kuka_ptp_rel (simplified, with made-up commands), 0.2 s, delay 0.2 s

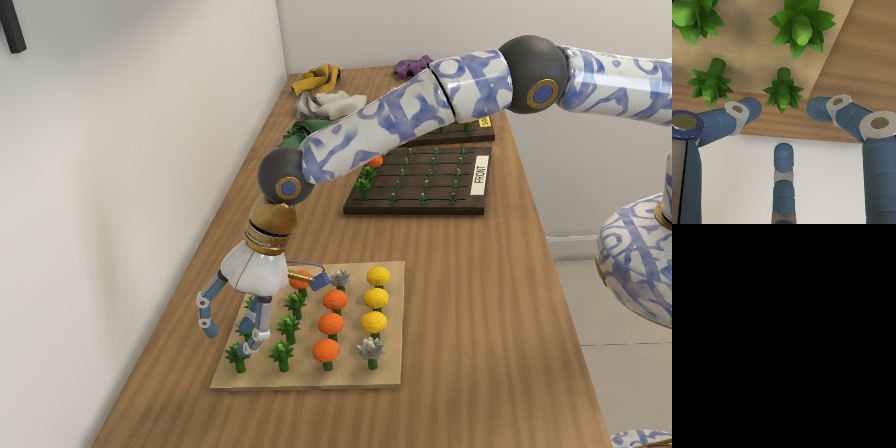R joints -26 64 -18 49 16 44 -57, 763 219 74, 42 6 -90, 30 93 21, 42, tips 0 -29 147, 25 14 147, -26 15 146. Torso joints 511. Base. Camera 469 1045 663, 14 -88 -45, -99 -10 -11

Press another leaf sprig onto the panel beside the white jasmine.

PTP_REL {A1 0.00, A2 0.75, A3 0.24, A4 0.41, A5 0.01, A6 -1.18, A7 0.02}
GRIP(42.6)
